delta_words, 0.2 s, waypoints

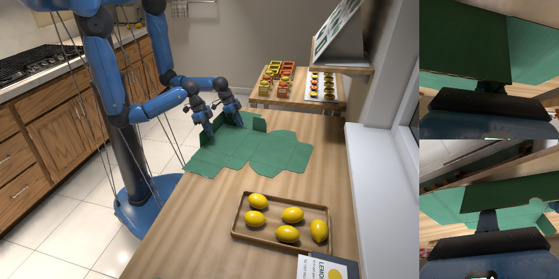R -38 666 1032, 31 94 -15, 45 0 89, 0. L 112 708 1175, 40 89 -20, 46 0 89, 6. Base. Camera 728, -3 56 83, 100 6 0

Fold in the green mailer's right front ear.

R left 3 down 1 away 3 tipaway 0 L down 7 away 1 tipaway 0 close 6 B500500500
